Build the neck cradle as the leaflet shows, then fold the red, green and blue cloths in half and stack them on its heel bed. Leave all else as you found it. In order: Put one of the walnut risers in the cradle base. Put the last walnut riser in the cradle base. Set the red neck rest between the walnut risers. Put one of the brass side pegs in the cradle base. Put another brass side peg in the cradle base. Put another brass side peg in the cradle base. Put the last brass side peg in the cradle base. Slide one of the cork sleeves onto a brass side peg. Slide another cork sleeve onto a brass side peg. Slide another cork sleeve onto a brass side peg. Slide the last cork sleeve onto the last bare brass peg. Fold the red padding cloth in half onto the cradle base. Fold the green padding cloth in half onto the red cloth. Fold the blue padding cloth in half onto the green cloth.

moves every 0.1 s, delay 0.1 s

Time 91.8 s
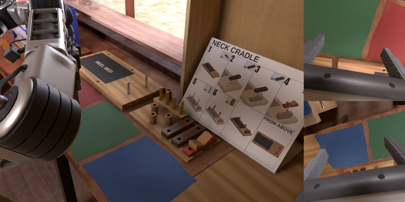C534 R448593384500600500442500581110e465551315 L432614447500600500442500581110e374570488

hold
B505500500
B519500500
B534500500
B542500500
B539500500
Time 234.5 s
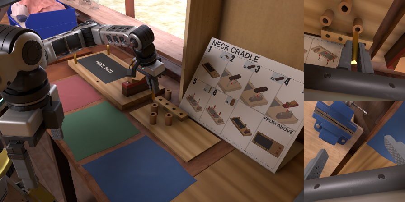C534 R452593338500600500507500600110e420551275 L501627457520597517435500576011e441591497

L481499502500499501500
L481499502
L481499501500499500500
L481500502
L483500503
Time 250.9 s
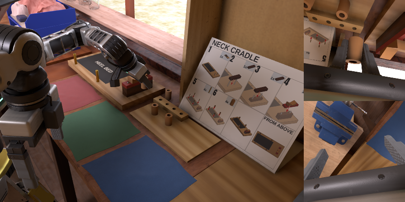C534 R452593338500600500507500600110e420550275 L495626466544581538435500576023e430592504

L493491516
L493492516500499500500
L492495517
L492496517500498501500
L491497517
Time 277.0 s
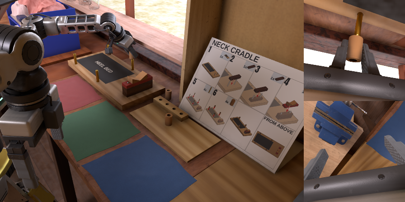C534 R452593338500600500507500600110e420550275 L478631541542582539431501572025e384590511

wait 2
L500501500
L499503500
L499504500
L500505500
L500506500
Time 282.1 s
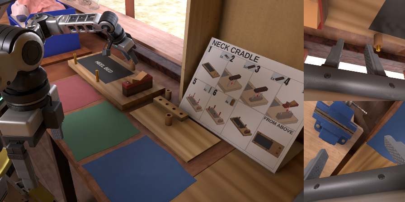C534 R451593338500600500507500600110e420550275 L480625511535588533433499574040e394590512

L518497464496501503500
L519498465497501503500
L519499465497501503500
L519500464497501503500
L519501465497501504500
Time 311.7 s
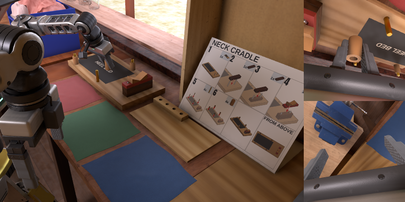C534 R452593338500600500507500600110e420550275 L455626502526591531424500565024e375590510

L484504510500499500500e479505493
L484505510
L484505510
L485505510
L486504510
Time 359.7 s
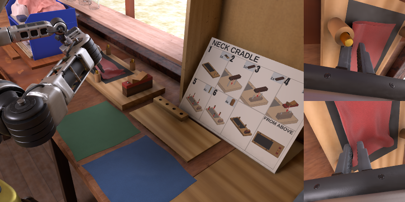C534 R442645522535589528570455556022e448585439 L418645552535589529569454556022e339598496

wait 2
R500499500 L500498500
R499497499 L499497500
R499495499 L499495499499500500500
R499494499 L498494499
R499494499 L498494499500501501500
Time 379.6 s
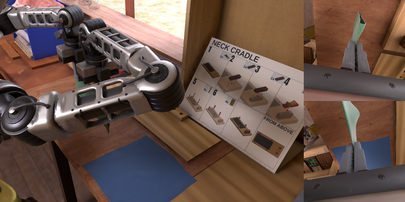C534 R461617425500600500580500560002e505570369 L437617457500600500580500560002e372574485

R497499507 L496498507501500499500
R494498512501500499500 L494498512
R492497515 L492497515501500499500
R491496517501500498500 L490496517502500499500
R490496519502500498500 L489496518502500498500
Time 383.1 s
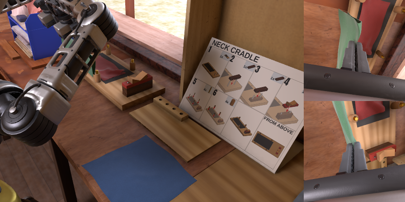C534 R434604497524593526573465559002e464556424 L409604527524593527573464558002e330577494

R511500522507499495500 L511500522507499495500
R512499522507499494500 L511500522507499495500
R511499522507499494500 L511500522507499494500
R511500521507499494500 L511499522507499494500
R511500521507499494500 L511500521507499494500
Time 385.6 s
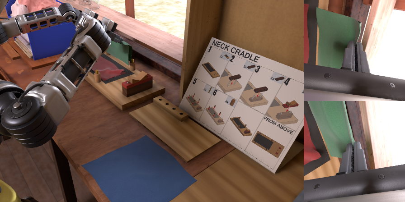C534 R465612538552557564545418536002e457572434 L440612568553556564545418535002e351590495

hold
hold
hold
hold
hold
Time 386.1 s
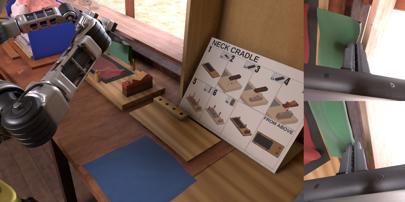C534 R465612538552557564545418536002e457572434 L440612568553556564545418535002e351590495

hold
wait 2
R500502500 L500502500
R499503499 L500503500
R497505498501500500500 L500506501
R497506498 L500507501
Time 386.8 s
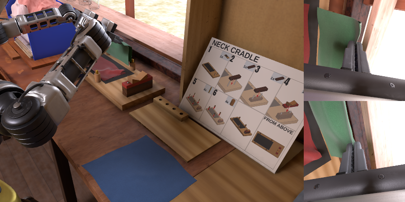C534 R464614537552556564545418536002e457572434 L440613569552556564545418535002e351590495

R497508498 L500508500500499500500
R497509498500500501500 L499509500
R497509498 L498510500
R497509498 L498510500499500500500
R497509498499501501500 L498510499
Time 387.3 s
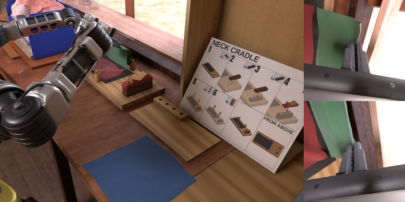C534 R463618536552557564545418536002e458573434 L440617568552557564545418536002e350592495

R497509498498501501500 L497509499499501501500
R497509498 L497509498499501501500
R497509497499501501500 L497509498498500501500
R497509497498501501500 L496510497498500501500
R496509497497501501500 L495509497498501502500
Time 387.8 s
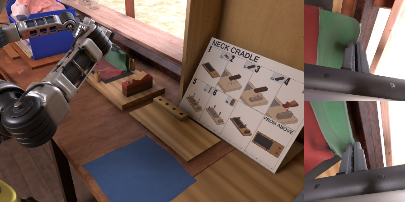C534 R461623535552559562547420537002e457575435 L438623567552559562546420538002e348595495

R495508496497501502500 L494508496498501502500
R494507496497501502500 L494507496497501502500
R494507496497501502500 L494507495497502502500
R494507496497501502500 L493506495497502502500
R494506495497502502500 L493507495497501502500
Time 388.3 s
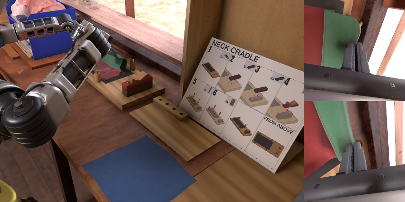C534 R458627533551564558551424540002e456576436 L435627565551564558550423540002e346595495

R494507495497502502500 L494507495497501502500
R494507496497501502500 L494507496497501502500
R494507496497501502500 L494507496497501502500
R494506496497501502500 L493507495497501502500
R494506496497501502500 L493506495497501502500
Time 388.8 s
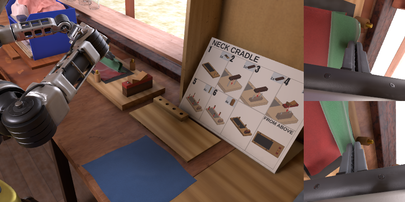C534 R455631531549570552555428543002e454578437 L431631562550569553554428544002e342596496

R494506496497501502500 L493506495496501502500
R494507495497501502500 L494507495496501502500
R493507495496501503500 L494507495496501503500
R493507495496501503500 L493507495496501503500
R494507495496501503500 L493506495497501503500
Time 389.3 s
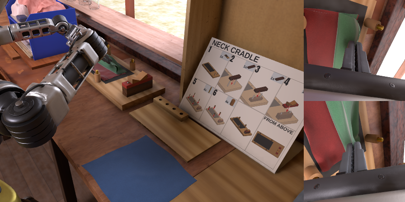C534 R451634528547575547559434547002e453579437 L427634560547575547558434547002e340597496

R494507495496501503500 L493507494496501503500
R493506496497501503500 L493507495496501503500
R493507496497501503500 L493507495496501503500
R494507495496501503500 L493507495496501503500
R494507495496501503500 L493507495496501503500
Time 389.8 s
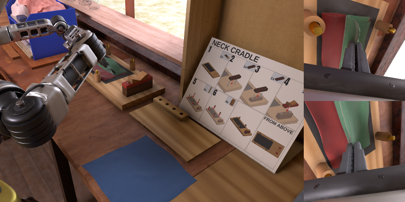C534 R448638526544580541563440549002e452581438 L424638557544580541562440550002e339597496

R494507496496500503500 L493507495496501503500
R494508495495500504500 L494507495496501504500
R494508495495501504500 L494508495495501504500
R494507496495501504500 L494508495495501504500
R494507496496501503500 L494507495495501503500
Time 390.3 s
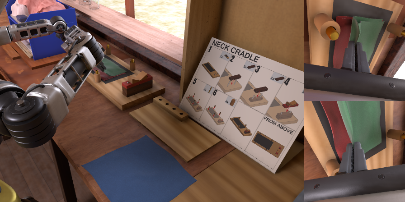C534 R444642523538586533568450554002e450584439 L420642554539586533567449554002e339597496

R495506496496501503500 L495506496496500503500
R496505497 L496505497497500503500
R498504498498500502500 L498504498
L499502499499500501500
hold
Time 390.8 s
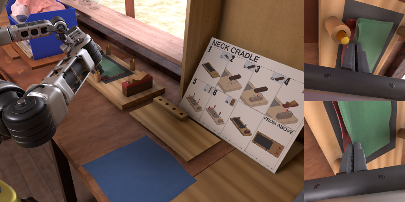C534 R443644522535589529570455555002e449585439 L418644553536589529569454556002e339598496

hold
hold
R500500500500500500510 L500500500500500500510
hold
hold
hold
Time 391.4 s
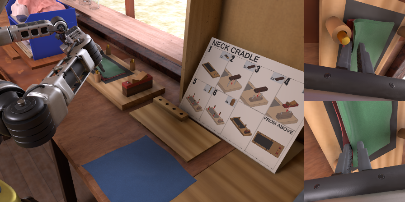C534 R443644522535589529570455555012e449585439 L418644553535589528569455556012e340598496

R500500500500500500510 L500500500500500500510
hold
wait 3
R499499499 L499499500
R499497499 L499497499
R499495499 L498495499
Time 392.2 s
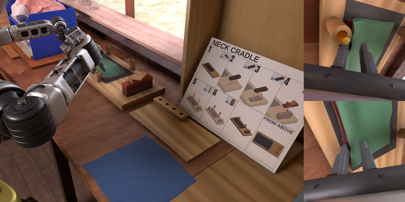C534 R442644522535589529570455555022e449585439 L418644553535589528569455556022e339597496

R498494498 L498494498
R498493498499500500500 L497493498
R498493498 L497493498500501501500
R496491498 L496491498499501501500
R496488496499500501500 L496488497499500501500
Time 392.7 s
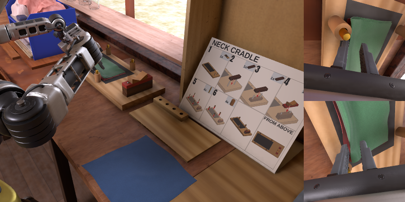C534 R441641521535589528570455556022e449583439 L417641552535589528570455556022e338596496

R495486495498500502500 L495486496499500502500
R495486496498500502500 L495486495498500502500
R495487496498500502500 L494487495498500502500
R495487496498500503500 L494488496498500503500
R495487495498500503500 L495487496498500503500
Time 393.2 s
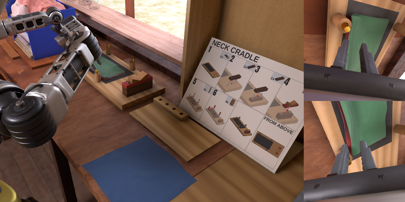C534 R439634519532591526571459557022e449579438 L414634550532591526571459557022e336593496

R495487495498500502500 L496487496498500502500
R495488496498500502500 L495488496498500502500
R495489497498500502500 L495489496498500502500
R497492497 L497492497498500502500
R498494498499500501500 L498494498
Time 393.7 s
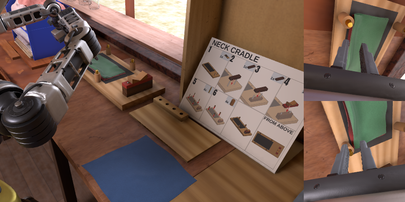C534 R436627517528593522573464558022e449576438 L411628548528593523573464558022e336589496

R499497499
hold
hold
hold
R501500496499499501500 L500500494499499501500e499495500
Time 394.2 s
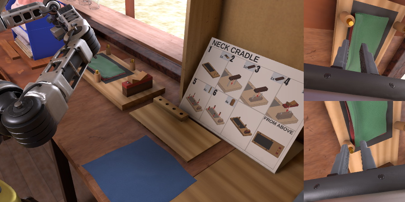C534 R435626516527594522573465559022e448575438 L411626547527594522573465558022e337588496

R503499490498498502503 L500499488498498502503
R505498483498497503500 L501498481498498503500
R506498478497496503503 L501499475497497504505
R506498475496495503500e528489486 L501497470497496504500
R506498473496495504503 L501497467496495504503
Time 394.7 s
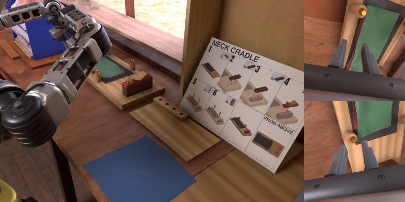C534 R437625508522596519571471564028e457572435 L411625538522596519572471563028e336586496

R507498472496494504500 L502497465495495504500
R508498471496494505503 L503498465495496504503
R510498472495494505500 L504498466496496505500
R511498473495495504500 L505498466496495505500
R513498474496494503500 L509498467496495503500
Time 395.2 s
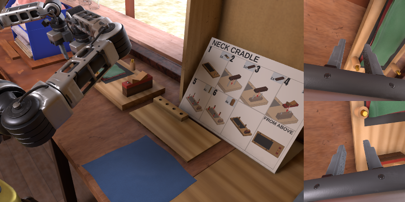C534 R442624493513598514566481573034e473569426 L412624519513598514568481571034e336584496

R516498475496494502504 L511498468496495502503
R519499476497494502500 L514499469497495502500
R520499477497494502500 L516499470498495502500
R522499479498493501500 L518500471498495502500
R522499480498493501503 L518500472498495501504
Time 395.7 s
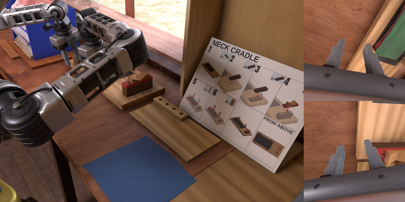C534 R451623480507599510557488581038e485569415 L419623502507599510562488578037e343582495

R523500480497494501500 L519500472498495501500
R523500480497494501500 L519499472498495501500
R523500480498494501500 L519499472497495501500
R522500479498494501503 L519499472497495501503
R523500479497494501500 L519499472498495501500
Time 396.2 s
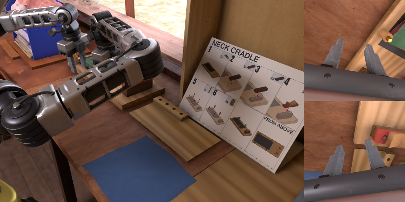C534 R464623468504600507546492588044e497572401 L430623486504600506553493584044e357580492

R523499480497493501500 L519500472498495501500
R523499480498493501500e511501476 L519500472498495501500
R523500480498494501504 L518500472498495501503
R523500479498494501500 L519499471498495501500e521486487
R522500480497494501500 L519500471498496501500e518458479
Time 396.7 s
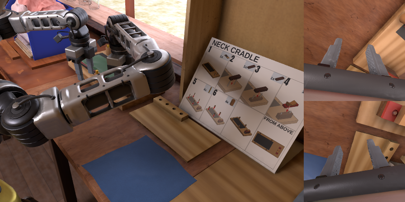C534 R475623458502600504536496593048e501573391 L439623472502600503546497589047e368579488

R521499481498494501500 L517499474498496501500e516446472
R518499483498495501500 L514498478498495501500e515457472
R514499487498496500500 L512499483498496501500e513475478
R510500492499497500500 L509500489499497500503e509484484
R506500496 L504500494
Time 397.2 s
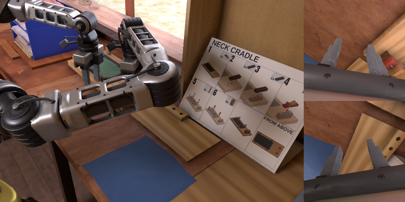C534 R485623449500600500527500596048e505575380 L447623460499600500539501592047e377560475

R502500498
L500500500
hold
hold
hold
B500500497
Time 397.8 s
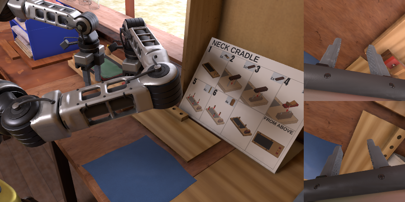C534 R486623448500600500527500596048e505576379 L448623459500600500538500592050e378558473

B500500488
B500500475
R501500499 B500500462
L501500499 B500500451
B500500441
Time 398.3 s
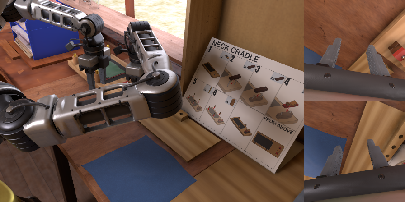C534 R492623436500600500537500593048e504576365 L455623451500600500548500588050e388558473

R500500499 B500500433
L500500499500501500500 B500500428
B500500425
B500500424
B500500425
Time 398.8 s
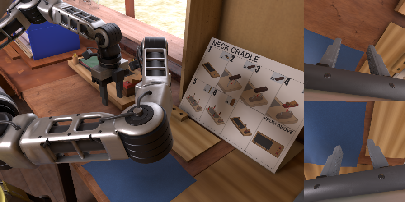C534 R502623407500600500558500581048e497576339 L469623430499600500568500573050e406558469

B500500429
B500500436
B500500445
B500500455
L500500501 B500500467
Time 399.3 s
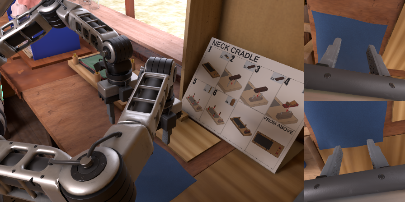C534 R504623377500600500576500565048e482576311 L478623407499600500584500555050e427558459

R500500501 B500500479
L500500501500499500500
R500500502 L500500501
hold
hold
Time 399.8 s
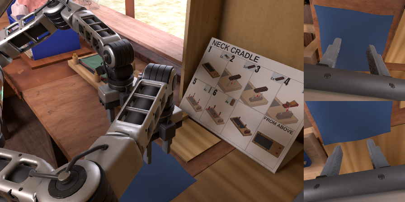C534 R503623372500600500579500561048e477576304 L479623403499600500586500551050e432558456

hold
R500503500 L500503500
R500506500 L500506500
R500510500 L500510500
R500513500 L500513500e501502499
R500516500 L500516500500501500500e501502498
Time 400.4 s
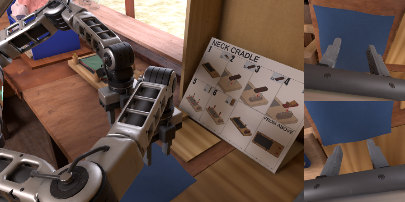C534 R503625372500600500579500561048e478576304 L479625403499600500586500551050e432559456

R500517500 L500517500e502503498
R500518500 L500518500500501500500e503504499
R500518500 L500518500e503505499
R499518500 L500518500e503506499
R499518499 L500517500e503506499
